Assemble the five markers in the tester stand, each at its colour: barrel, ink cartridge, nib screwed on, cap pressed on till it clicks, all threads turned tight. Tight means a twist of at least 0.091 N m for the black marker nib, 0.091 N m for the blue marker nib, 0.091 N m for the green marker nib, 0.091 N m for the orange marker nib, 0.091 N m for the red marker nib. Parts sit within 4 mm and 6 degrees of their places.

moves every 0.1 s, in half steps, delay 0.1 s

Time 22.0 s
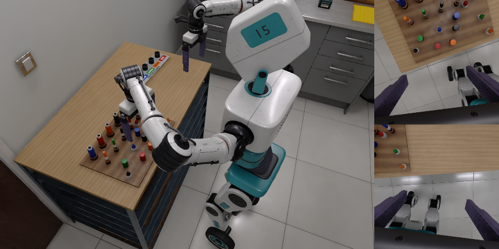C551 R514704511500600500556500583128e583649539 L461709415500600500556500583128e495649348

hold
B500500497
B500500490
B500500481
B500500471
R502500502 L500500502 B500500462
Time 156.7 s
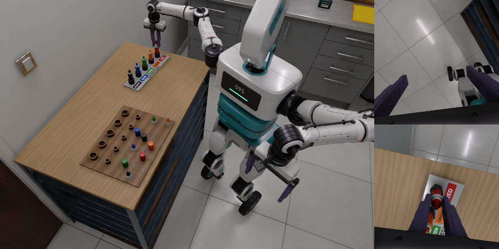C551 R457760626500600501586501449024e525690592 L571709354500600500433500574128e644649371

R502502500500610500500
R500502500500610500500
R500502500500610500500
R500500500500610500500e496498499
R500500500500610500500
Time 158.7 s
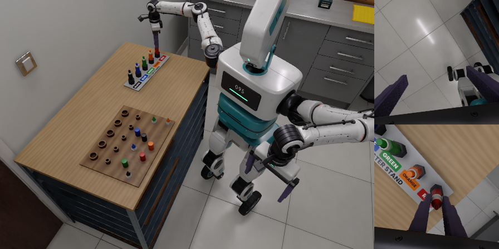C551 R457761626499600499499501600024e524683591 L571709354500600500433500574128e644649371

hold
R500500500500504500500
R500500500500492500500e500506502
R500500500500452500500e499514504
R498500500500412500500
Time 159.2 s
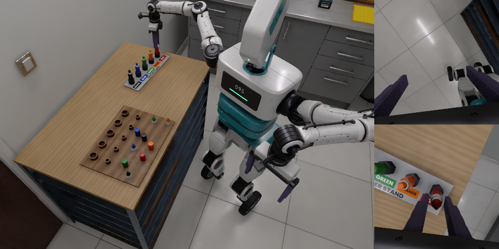C551 R457761626499600499511501599033e524684591 L571709354500600500433500574128e644649371

R498500500500394500500
R500500500500390500500
R502500500500390500500e502512502
R500500500500390500500
R500500500500390500500
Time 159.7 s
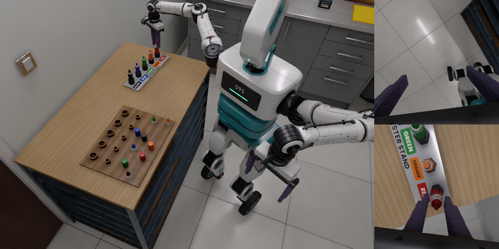C551 R457761626500600499422501562033e523686592 L571709354500600500433500574128e644649371

R500500498500390500500e500510502
R500500500500390500500
R500500500500390500500
R500500500500390500500e504510501
R500500500500390500500
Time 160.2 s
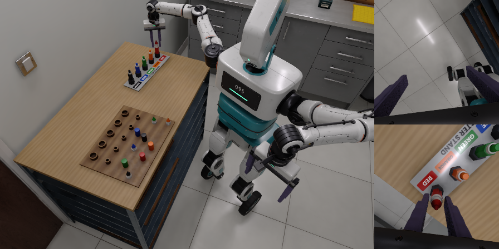C551 R457761626501600499407501463033e523689592 L571709354500600500433500574128e644649371

R500500500500392500500
R500500500500392500500
R502500502500390502500e505510503
R502500502500390500500
R500500500500390500500
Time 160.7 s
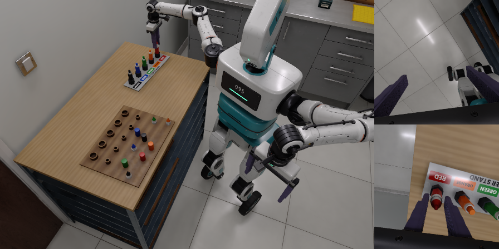C551 R457761626500600500484500401033e524690592 L571709354500600500433500574128e644649371

R498500498500390500500
R500502500500390500500e506508501
R500502500500390500500
R500500500498390500500
R500500500500390498500e500506500
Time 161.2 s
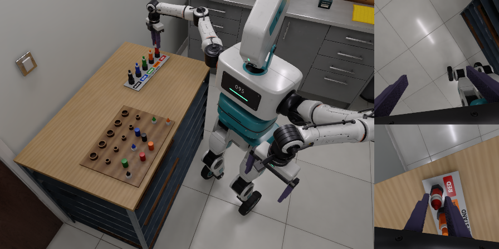C551 R457761626500600501578501437033e525691592 L571709354500600500433500574128e644649371

R500500500500390500500
R500500500500390500500
R502500502500392500500e502506500
R500500500500390500500
R500500500500390500500
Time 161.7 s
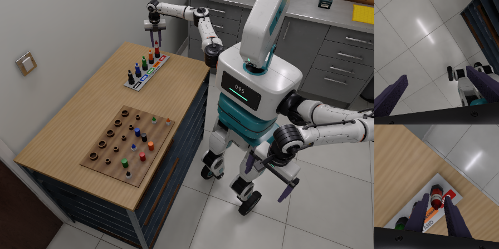C551 R457761626499600500594501535033e526692593 L571709354500600500433500574128e644649371

R500500500500398498486
R500500500500436498500e496506499
hold
hold
R500500500500500500500
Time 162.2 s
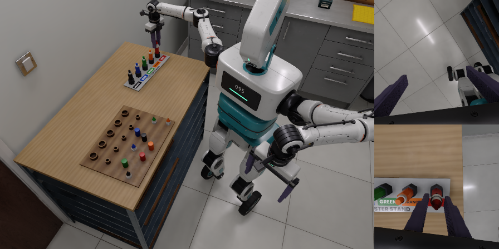C551 R457761626499600500558500582024e525693593 L571709354500600500433500574128e644649371

hold
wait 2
R500500500500546500500
R500500500500594500500
R500500500500608500500e500498500
R500500500500608500500
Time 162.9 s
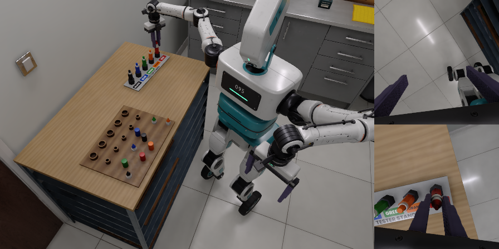C551 R457761626500600500587500549024e525692593 L571709354500600500433500574128e644649371

R500500500500610500500
R500500500502612500500e500496500
R500500500502610500500
R500500500500610502500
R502500500500610502500e504498501
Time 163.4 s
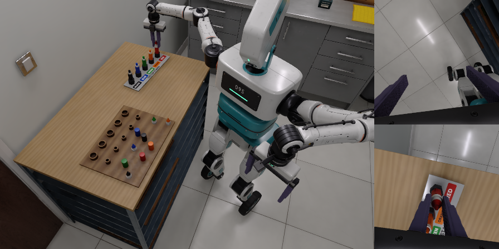C551 R457761626500600501586500449024e525691592 L571709354500600500433500574128e644649371

R500500500500610500500
R500500500500610500500
R500500500502610500500e500496500
R500500500502610500500
R500500500500610500500
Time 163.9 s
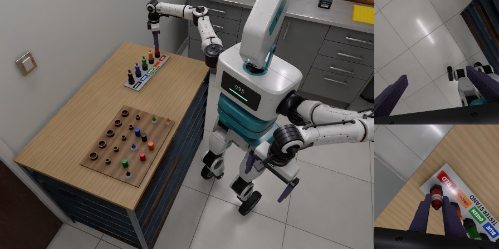C551 R457761626500600501499501400024e525690592 L571709354500600500433500574128e644649371

R500500500500610500500e498500500
R500500500500610498500
R500500500500610500500
R502500500500610500500
R502500500500610500500e500498500
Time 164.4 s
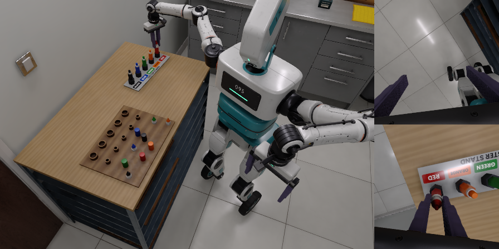C551 R457761626500600500413500450024e524688592 L571709354500600500433500574128e644649371

R500500500500610498500
R500500500500610498500
R500500500500610500500e498494500
R500500500500610500500
R500500500500610500500
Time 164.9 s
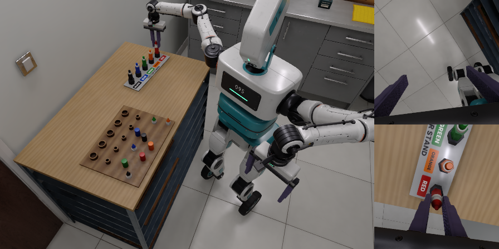C551 R457761626500600500413500550024e524686592 L571709354500600500433500574128e644649371

R500500500500610500500e502494498
R500500500500610500500
R500500500500610500500
R500500500500602500510e500492498
R500500500500564500509
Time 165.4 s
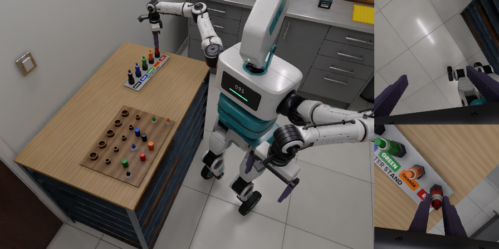C551 R457761626500600500499500600024e524684591 L571709354500600500433500574128e644649371

hold
hold
R500500498500492500500
R500500498500458500500
R500500500500420500500
